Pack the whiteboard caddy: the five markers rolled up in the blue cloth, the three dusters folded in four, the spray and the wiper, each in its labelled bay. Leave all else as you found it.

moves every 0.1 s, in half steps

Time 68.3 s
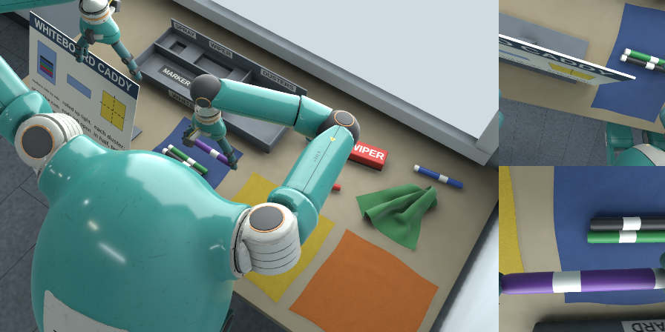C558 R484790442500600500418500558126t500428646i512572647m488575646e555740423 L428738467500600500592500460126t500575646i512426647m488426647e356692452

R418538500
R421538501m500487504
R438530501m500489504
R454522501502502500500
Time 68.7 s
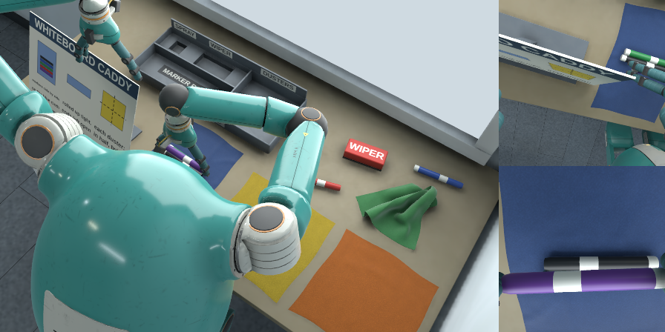C558 R468797442500600499418500558126t500428646i512572647m488576646e539745428 L427738467500600500592500460126t500575646i512426647m488426647e356692452

R477512501t500507502i500499500
hold
R500500500t500506502m500490504
Ri500500501
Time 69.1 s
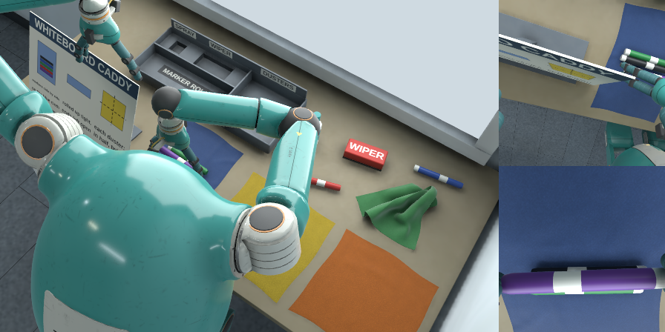C558 R465799442500600500419500559126t500428646i512572646m488576646e537746429 L428738467500600500592500460126t500575646i512426647m488426647e356692452

Rt500505502m500491503
R498508500t500504501m500492502
R496518501m500492503
R493528502t500508502i500498500m500489503
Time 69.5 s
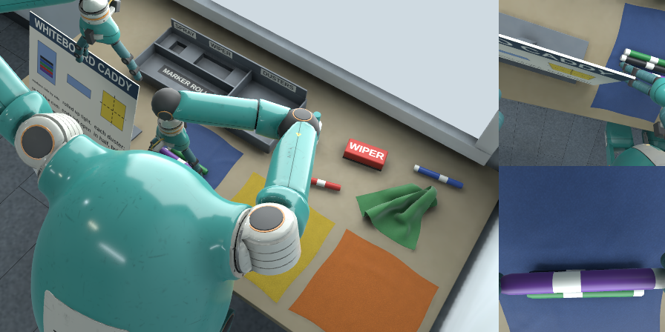C558 R464801442499600500419500559126t500427645i512573647m488576646e536747429 L428738467500600500592500460126t500575646i512426647m488426647e356692452

R491532502500502500500t500512504i500496501m500487505
R494530501
R498526501t500510503i500498501m500488504
R500520500t500508503m500488504
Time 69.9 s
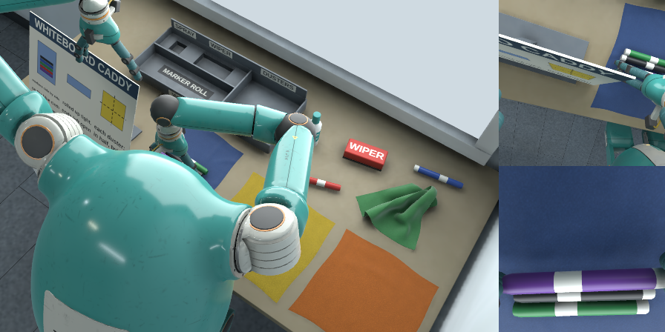C558 R463807443500600500420500560126t500429646i512572647m488576646e535750428 L427738467500600500592500460126t500575646i512426647m488426647e356692452

R500516500t500507502i500499500m500489504
R500512502
R501510502t500508502m500487504
R501506502m500489504
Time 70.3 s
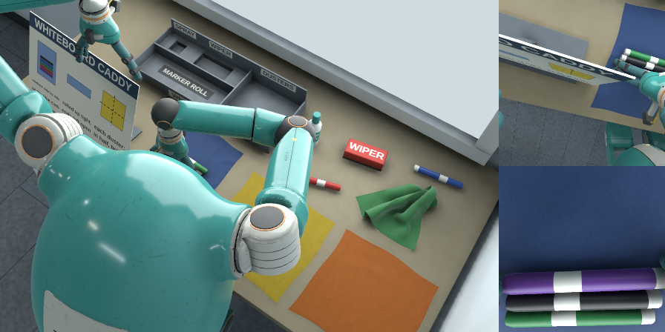C558 R463810443500600500420500559126t500428646i512572647m488576646e535752428 L427738467500600500592500460126t500575646i512426647m488426647e356692452

R501502502
Rt500507502i500500501
R502500500t500506502i500501500m500490503
Rt500505502m500491503
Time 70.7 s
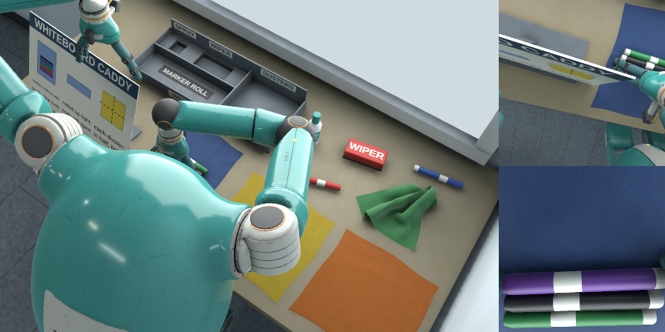C558 R463811443500600500420500559126t500428646i512572647m488576646e535752427 L427738467500600500592500460126t500575646i512426647m488426647e356692452

Ri500499500
Rm500492503
Rt500502501i500501500m500498501
Rt500499500m500501500
Rt500498500i500503499m500502499
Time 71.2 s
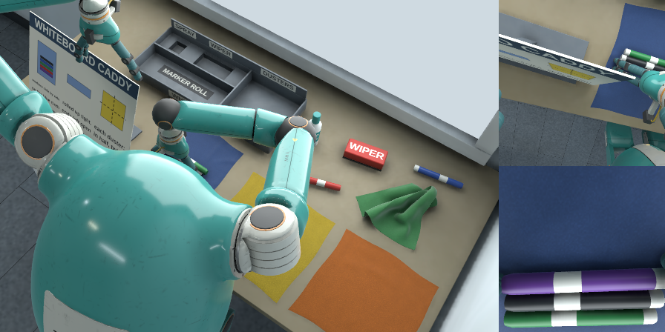C558 R463811443500600500420500559126t500427646i512573647m488577645e535752427 L427738467500600500592500460126t500575646i512426647m488426647e356692452

Rt500497499i500504498m500503498
Rt500496498i500505497m500504497
Rt500488493i500511493m500511493
Rm500507495
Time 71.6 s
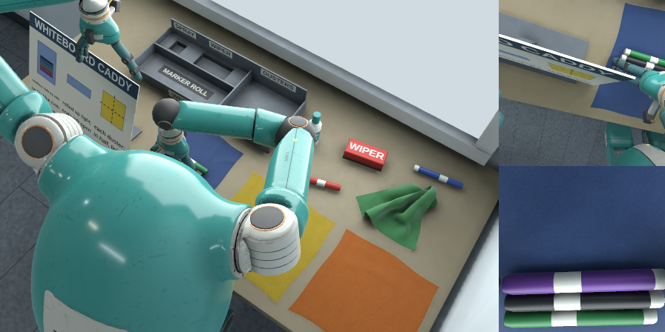C558 R463811443500600500420500559126t500421643i512579644m488582642e535752427 L427738467500600500592500460126t500575646i512426647m488426647e356692452

Rm500504497
hold
hold
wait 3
R500498500
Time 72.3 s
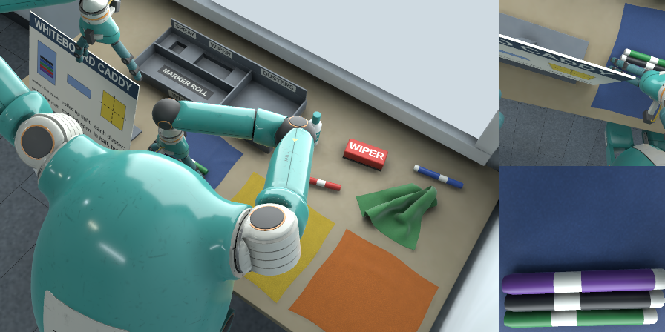C558 R463811443500600500420500559126t500413638i512586639m488586639e535752427 L427738467500600500592500460126t500575646i512426647m488426647e356692452

R500494500
R500482500
R498468500
R497452495e498468510
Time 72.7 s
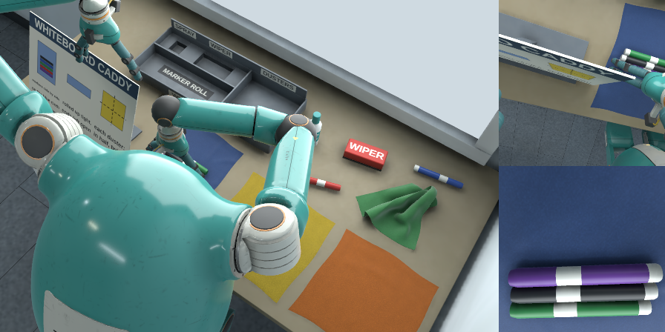C558 R463807443499600500420499559126t500413638i512586639m488586639e535750428 L428738467500600500592500460126t500575646i512426647m488426647e356692452

R497444489
R495444486
R493452486
R496472493
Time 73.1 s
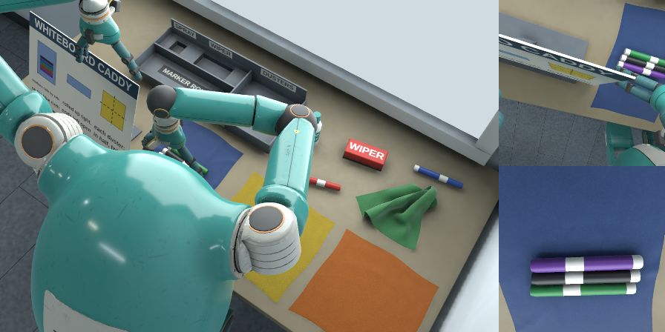C558 R462795441499600500420499559126t500413638i512586639m488586639e535743430 L427738467500600500592500460126t500575646i512426647m488426647e356691452

hold
R500500500
hold
R502500499
R517496496
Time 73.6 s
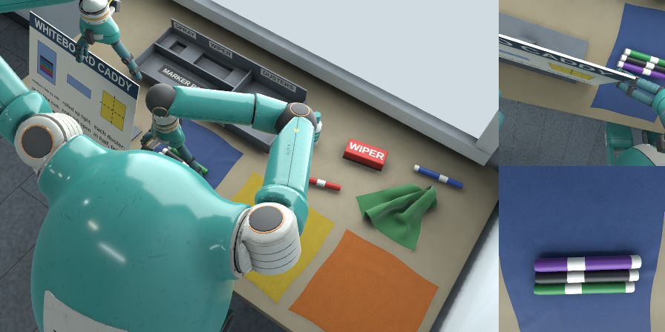C558 R463794440499600500419500559126t500413638i512586639m488586639e534743430 L427738467500600500592500460126t500575646i512426647m488426647e356691452

R537490493500496500500
R559486488498494500500
R576484484498492500500
R584486484500490500500
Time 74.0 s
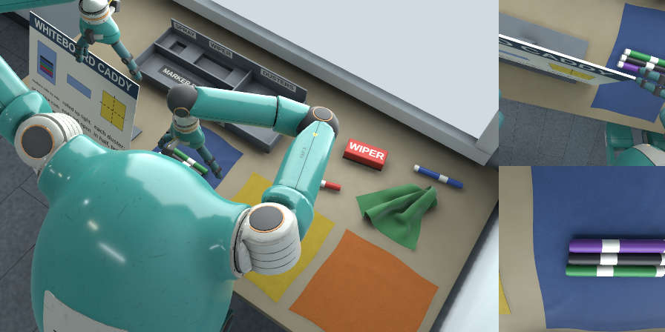C558 R477791437500600500417500555126t500413638i512586639m488586639e546742427 L427738467500600500592500460126t500575646i512426647m488426647e356691452

R584486484500490500500
R582488485498490500500
R583492488498492500500
R583494490498492500500
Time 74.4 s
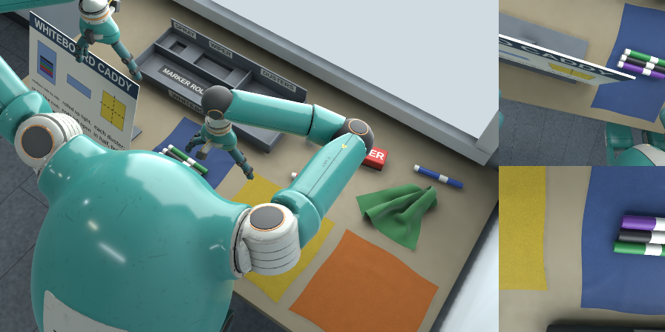C558 R495788434499600500413499549126t500413638i512586639m488586639e564740418 L427738467500600500592500460126t500575646i512426647m488426647e356692452

R585494488498490500500
R585496490500490500500
R582500491500490498500
R582500493500490498500
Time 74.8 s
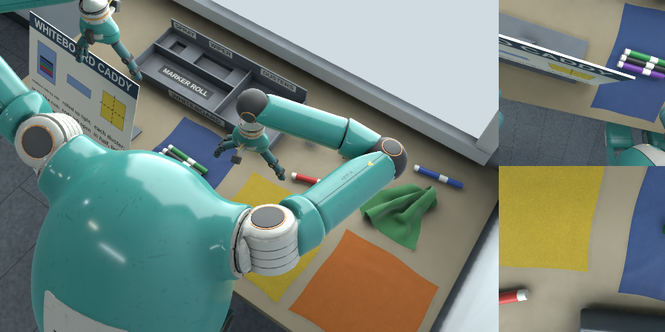C558 R513788432500600500409500542126t500413638i512586639m488586639e579738404 L428738467500600500592500460126t500575646i512426647m488426647e356692452

R583502496498492500500
R585506496498492500500
R583510498500490500500
R585512498500490500500
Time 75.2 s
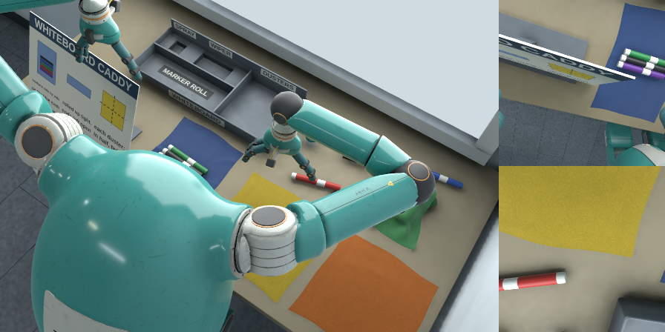C558 R532789431500600500406500535126t500413638i512586639m488586639e590735389 L428738467500600500592500460126t500575646i512426647m488426647e356692452

R586514501500492500500
R584516500500492500500
R582518502500492500500e520480443
R565516502500492500500
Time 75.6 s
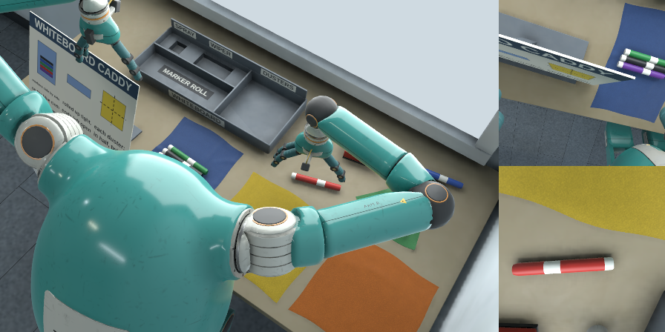C558 R550793431499600500404500529126t500413638i512586639m488586639e595731374 L428738467500600500592500460126t500575646i512426647m488426647e356692452

R547512501500494498500
R524506502
R508502502
hold
hold
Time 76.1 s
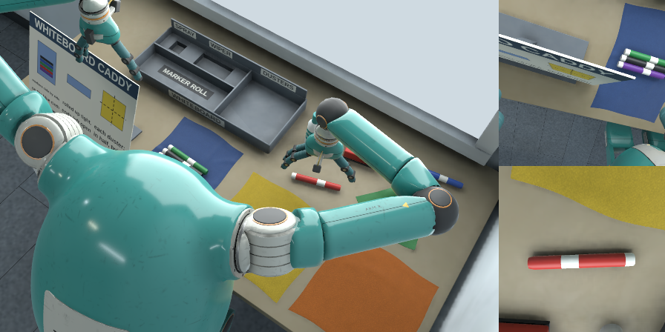C558 R555794431500600500404500527126t500413638i512586639m488586639e596731371 L427738467500600500592500460126t500575646i512426647m488426647e356692452

R499510504
R500522508
R501534513
R503540513
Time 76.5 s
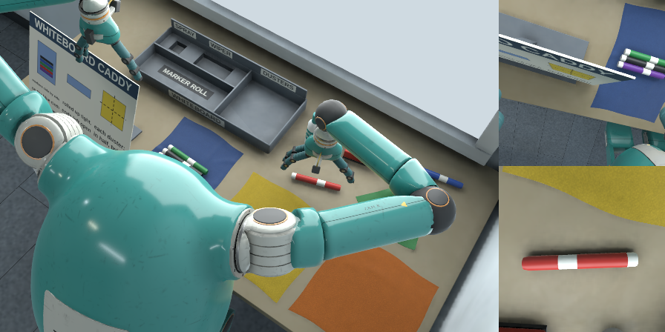C558 R555798433500600500404500527126t500413638i512586639m488586639e596733372 L427738467500600500592500460126t500575646i512426647m488426647e356691452

R502540509
R501538504
R500536500
R500532500
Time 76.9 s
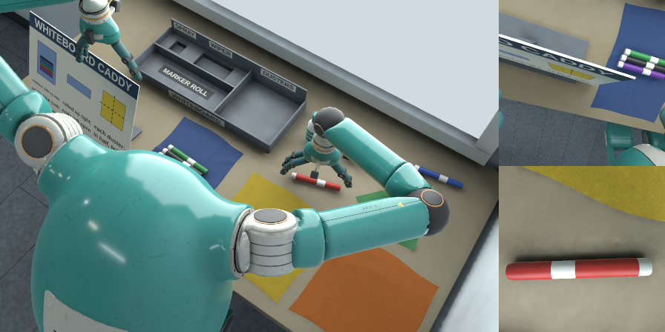C558 R555807434500600500404500527126t500413638i512586639m488586639e595738373 L427738467500600500592500460126t500575646i512426647m488426647e356692452

R500526500
R500518500
R500508500
hold
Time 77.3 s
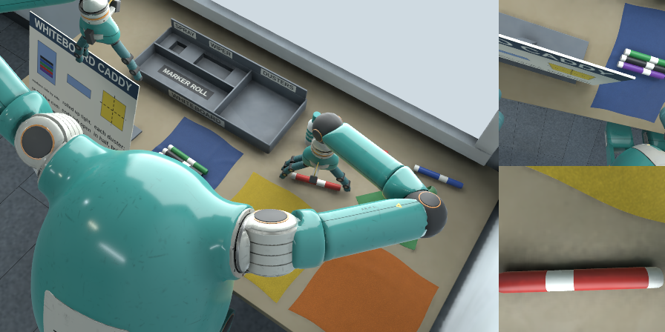C558 R555811434500600500404500527126t500413638i512586639m488586639e595740374 L428738467500600500592500460126t500575646i512426647m488426647e356692452

hold
Rt500509506i500492505m500493505
Rt500513507i500489507m500489507
Rt500512506i500489506m500489507
Rt500503502i500495503m500495503
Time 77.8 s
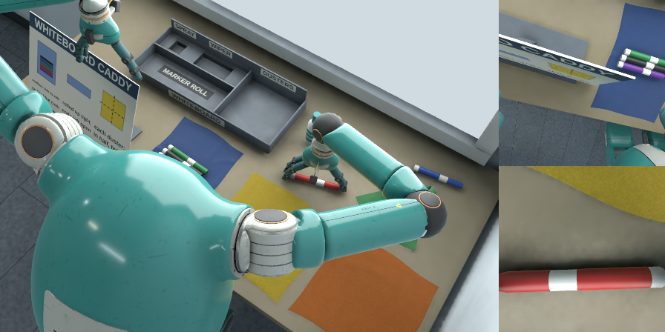C558 R556811434500600500404500528126t500424645i512577645m488578645e595740373 L427738467500600500592500460126t500575646i512426647m488426647e356692452

Ri500496501m500495502
Rt500499500i500497501
Rt500503501
Rt500504501i500496502m500497501
Rt500509503i500492503m500493503
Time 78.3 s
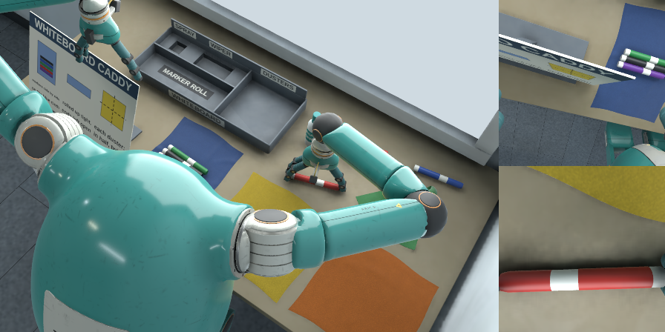C558 R556811434500600500404500527126t500425645i512572647m488574646e595740373 L427738467500600500592500460126t500575646i512426647m488426647e356692452

Rt500511504i500489504m500491504
Rt500509503i500492502m500492503
Rt500510504i500492502m500490503
Ri500493501
R500502500500500500500i500495501m500491503
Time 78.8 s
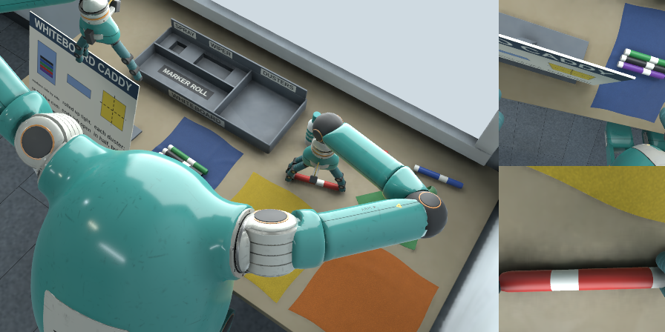C558 R556811434500600500404500527126t500425646i512569648m488573647e595740373 L427738467500600500592500460126t500575646i512426647m488426647e356691452

Rt500509503i500497500m500492502
Rt500508503i500499500m500493503
Rt500507502i500500499m500493502
R500500500t500505502i500501500m500494502
R500498500m500492503
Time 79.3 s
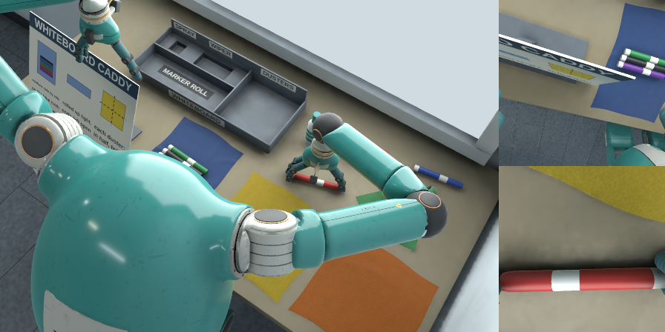C558 R556811434500600500404500527126t500426646i512568647m488575646e595740373 L427738467500600500592500460126t500575646i512426647m488426647e356692452

R500492500t500504501i500501500m500494502
R500484500t500503501i500502499m500495502
R500474500t500504502i500500499m500491503
R500468500t500506503i500498501m500489504
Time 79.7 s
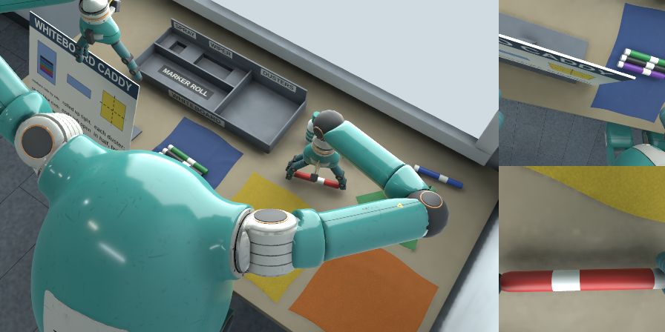C558 R555807434500600500404500527126t500426646i512568647m488575646e595738373 L428738467500600500592500460126t500575646i512426647m488426647e356692452

R494456501i500499501
R482440498t500505501i500501500m500493502
R476436496m500494502
R478446497t500505502
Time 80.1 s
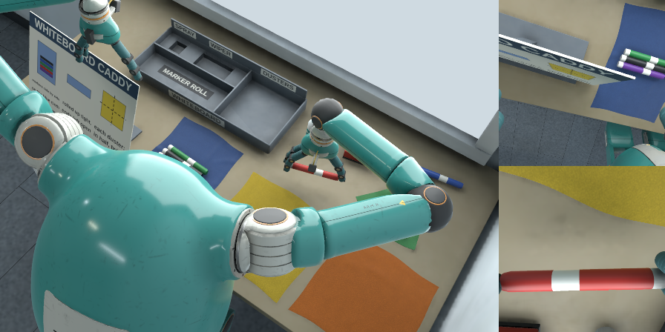C558 R552796433500600500404500527126t500426645i512568648m488574646e595733374 L427738467500600500592500460126t500575646i512426647m488426647e356691452

R486464499t500504502
R494484501t500503501i500502499m500494502
Rt500502501
hold
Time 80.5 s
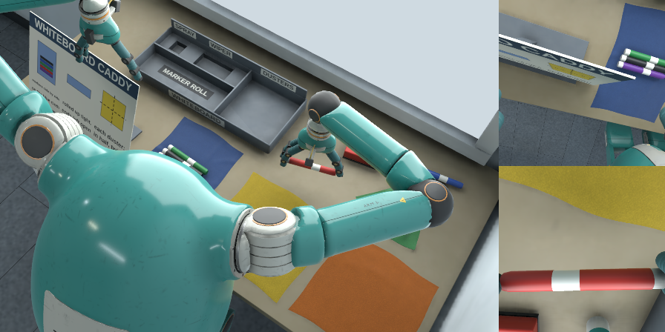C558 R550791433500600500404500527126t500425646i512569647m488575646e595732375 L428738467500600500592500460126t500575646i512426647m488426647e356692452

Rm500495502
R489498501t500502501m500496502
R472492503500504500500
R449488506500508500500m500495502e489500536
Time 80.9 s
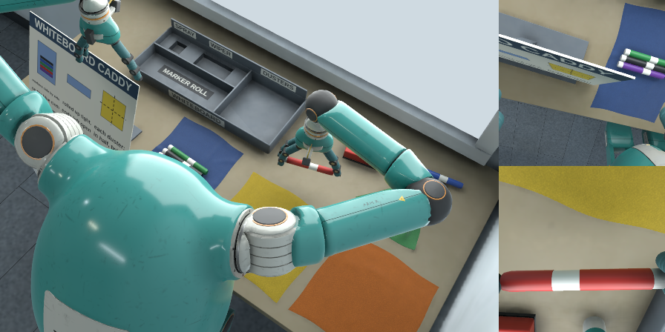C558 R548790434500600500404500529126t500425646i512569647m488575646e594732377 L428738467500600500592500460126t500575646i512426647m488426647e356691452

R430486508500510500500t500506502i500501500m500490503
R418486509500512500500t500509503i500498501m500488504
R415488510500512500500t500508502m500491503
R413490511500512500500t500506502i500499500m500492503
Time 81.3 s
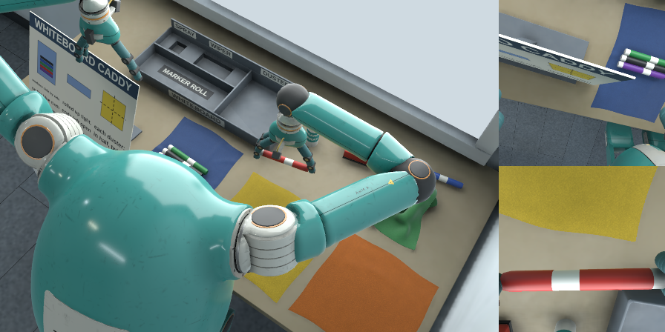C558 R531787436500600500407500537126t500426646i512568648m488574646e589734391 L428738467500600500592500460126t500575646i512426647m488426647e356692452

R415494512500512500500t500504502i500501500
R416496514500512500500t500503501i500502499m500493502
R416498516500512500500t500502501m500494502
R414502516500510500500t500503501
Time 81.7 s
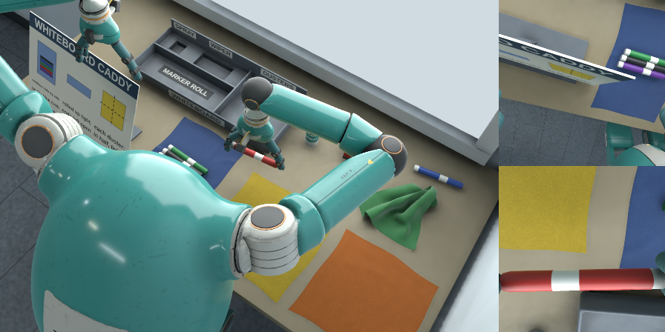C558 R512786439500600500411500545126t500425645i512568647m488574646e577737407 L428738467500600500592500460126t500575646i512426647m488426647e356692452

R405508518500508500500t500503501
R398512522502508500500t500502501m500495502e418506566
R397514524502508500500m500496502
R400518523500508500500t500501501i500502500
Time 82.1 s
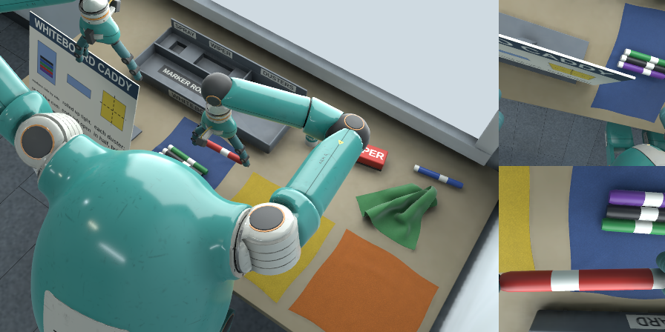C558 R490789444500600500414500551126t500424645i512569647m488574646e559739421 L427738467500600500592500460126t500575646i512426647m488426647e356691452

R406522520500508502500
R419524519501508502500t500504501i500501500m500494502
R434526517502508500500t500507502i500497500m500493502
R452526511502506500500t500508503i500496501m500492503
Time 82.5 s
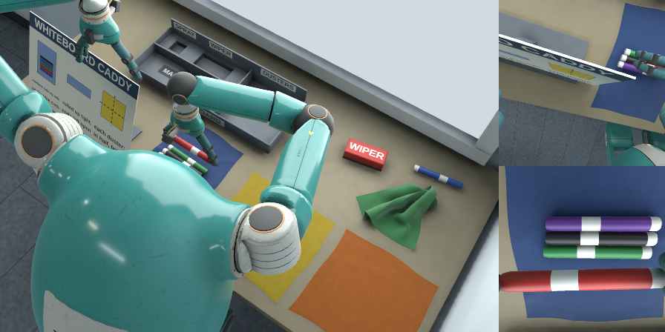C558 R472794448500600499418500557126t500425645i512570647m488574646e542742428 L427738467500600500592500460126t500575646i512426647m488426647e356691452

R472528505502504500500i500496501
R485530502t500505502i500499500m500494502
R492532500t500504501
R498530501i500501500
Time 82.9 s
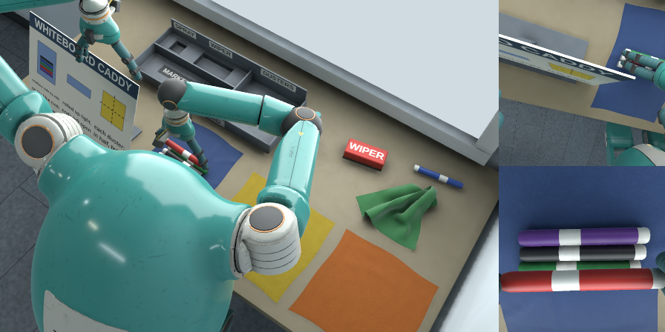C558 R467801449500600500419500558126t500425646i512569647m488574646e538746429 L428738467500600500592500460126t500575646i512426647m488426647e356691452

R500524500t500503501m500494502
R500520500t500502501i500501500m500495502
R500516500i500501500
R500512500500502500500t500501501m500496502
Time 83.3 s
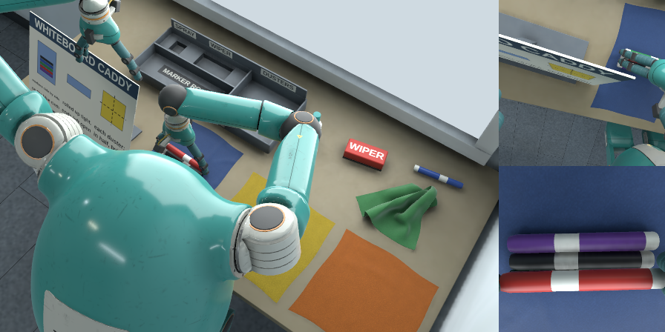C558 R467805449500600500419500558126t500425645i512569647m488574646e537748428 L428738467500600500592500460126t500575646i512426647m488426647e356691452

R500508500t500502501
Rt500504502m500494502
Rt500507502i500498500m500492502
Rt500508503i500496501
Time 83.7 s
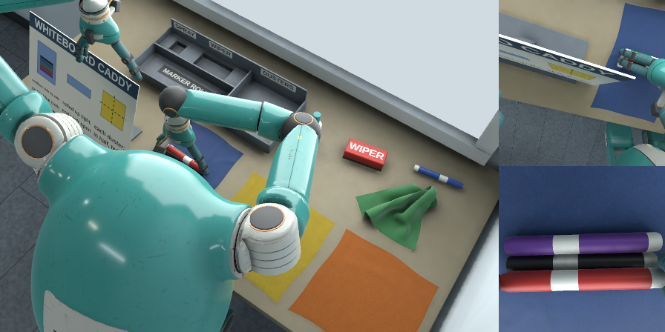C558 R467806449500600500419500559126t500425645i512570647m488574646e537749428 L427738467500600500592500460126t500575646i512426647m488426647e356691452

Rm500492503
Rt500505502i500499500m500493502
Rt500503501i500501499m500494502
R500502500i500502499m500494502
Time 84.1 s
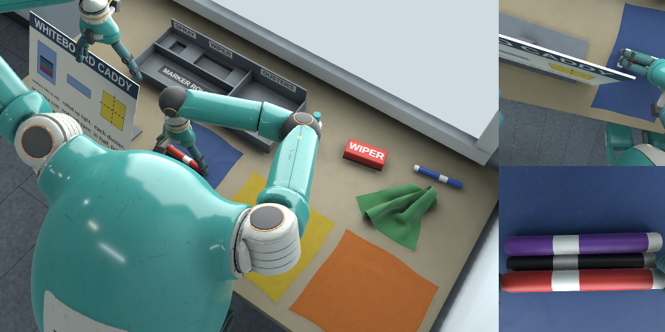C558 R467806449500600500419500559126t500425646i512568647m488574646e537749428 L427738467500600500592500460126t500575646i512426647m488426647e356691452

Rt500502501m500495502
Rt500502501i500502500
Rt500501501m500496502
hold
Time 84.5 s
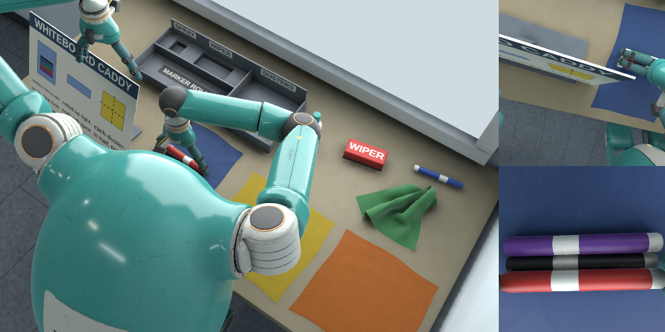C558 R467807449500600500419500559126t500424645i512570647m488574646e537749428 L427738467500600500592500460126t500575646i512426647m488426647e356691452

Rt500503501i500499500m500495502
Rt500505502i500498501m500494502
Rt500505502i500498501
Rt500502501i500499500m500498501
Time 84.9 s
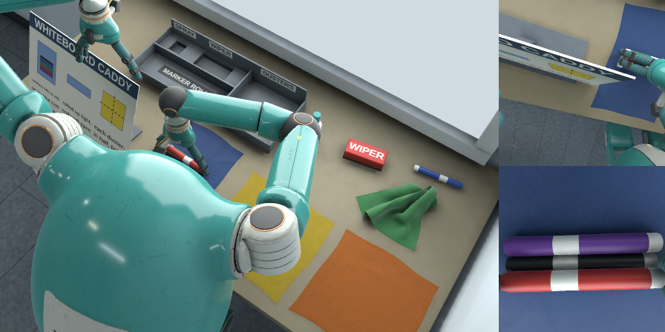C558 R467807449500600500419500559126t500424645i512570647m488574647e537749428 L427738467500600500592500460126t500575646i512426647m488426647e356691452

Rt500499500i500501500m500501500
Rt500497499i500503500m500502499
Rt500496498i500504499m500503498
Rt500496497i500505498m500504497
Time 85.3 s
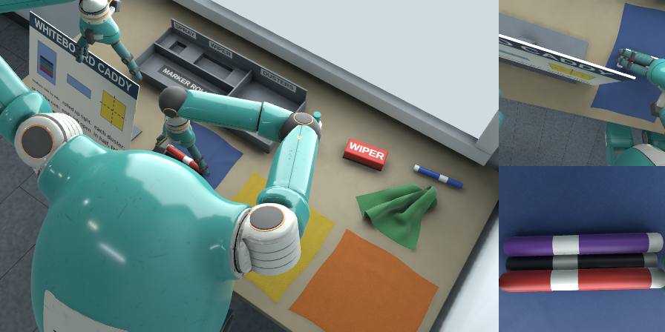C558 R467807449500600500419500559126t500421644i512573647m488576646e537749428 L427738467500600500592500460126t500575646i512426647m488426647e356691452

Rt500491494i500512494m500510494
Ri500512493
Rt500495496
Rm500503498
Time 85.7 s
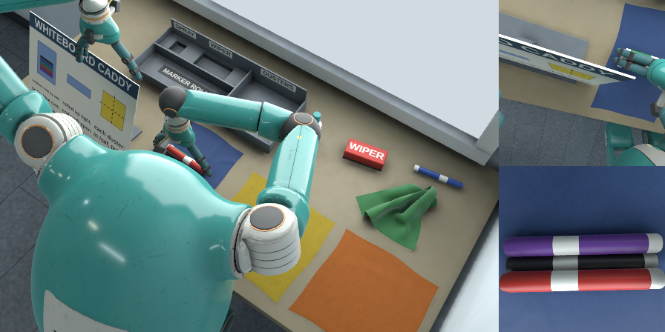C558 R467807449500600500419500559126t500413639i512584640m488584640e537749428 L427738467500600500592500460126t500575646i512426647m488426647e356691452

hold
hold
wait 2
R500498500
R500494500
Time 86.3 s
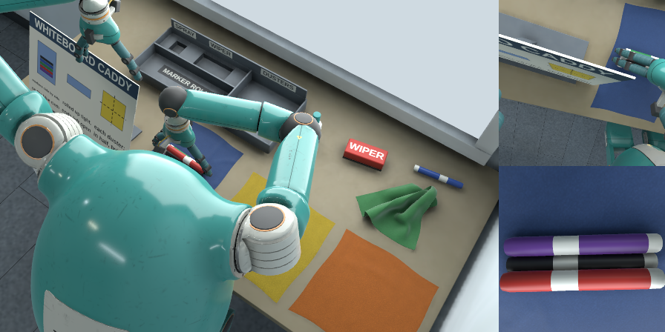C558 R467806449500600500419500559126t500413638i512586639m488586639e537749428 L427738467500600500592500460126t500575646i512426647m488426647e356691452

R500482500
R500468498
R498454493
R495444486
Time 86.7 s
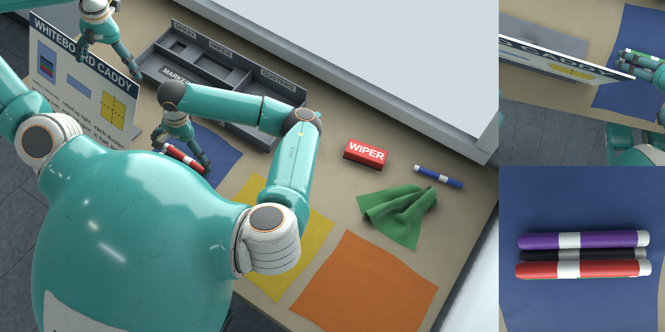C558 R467798448500600500419500559126t500413638i512586639m488586639e538746429 L428738467500600500592500460126t500575646i512426647m488426647e356691452

R494444482
R496454483
R499474489
hold
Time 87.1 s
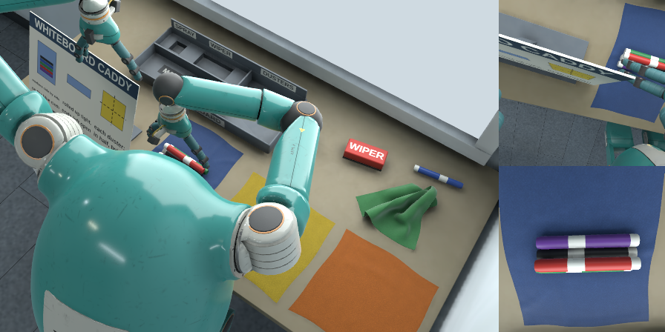C558 R466790445500600500419500559126t500413638i512586639m488586639e537741430 L427738467500600500592500460126t500575646i512426647m488426647e356691452

hold
R500500500
R502498499
R518496494e517492496
R537494491500498500500
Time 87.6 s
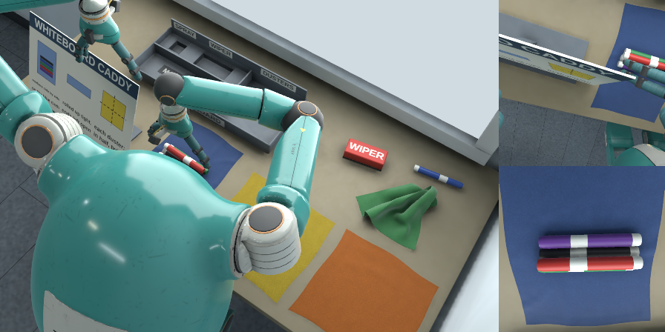C558 R468790444500600500419500559126t500413638i512586639m488586639e539741429 L427738467500600500592500460126t500575646i512426647m488426647e356691452

R562492484
R577490480498498500500
R586488478498496500500
R588488478
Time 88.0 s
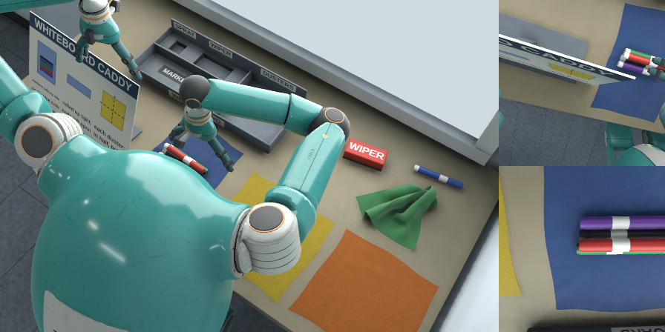C558 R484787440500600500418500557126t500413638i512586639m488586639e554740424 L428738467500600500592500460126t500575646i512426647m488426647e356691452

R587490480500498500500
R585490482498496500500
R586490484498496500500
R586490484
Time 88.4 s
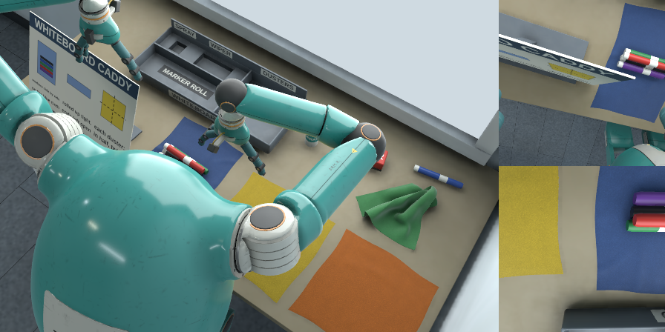C558 R503785436500600500416500555126t500413638i512586639m488586639e571738412 L427738467500600500592500460126t500575646i512426647m488426647e356691452

R586492484500498500500
R586492486500496500500
R587494489
R587494489498498500500
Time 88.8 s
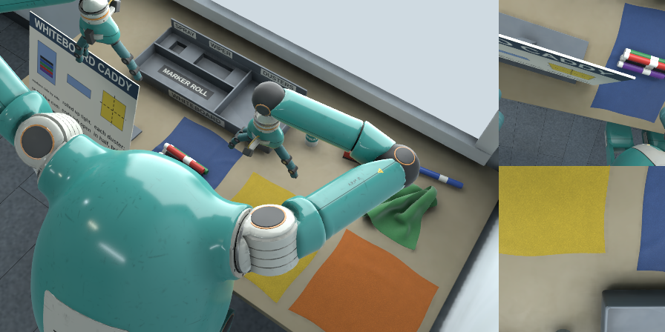C558 R522783433500600500415500553126t500413638i512586639m488586639e585735396 L427738467500600500592500460126t500575646i512426647m488426647e356691452

R585494490500498500500
R587496490500498500500
R589496491500496498500
R588496493
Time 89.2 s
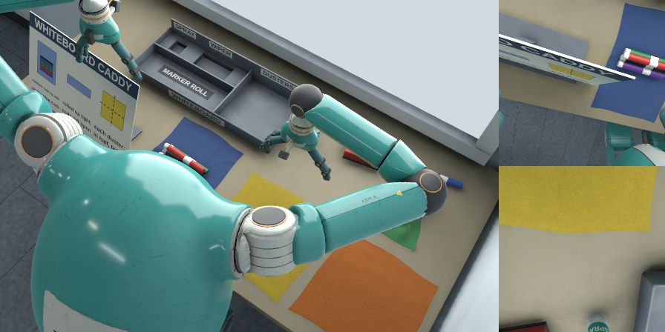C558 R541782430500600500414500551126t500413638i512586639m488586639e594731379 L428738467500600500592500460126t500575646i512426647m488426647e356691452

R590496493500498498500e521470431
R590496493500498498500e516468436
R592496494502498499500
R590498495502496499500
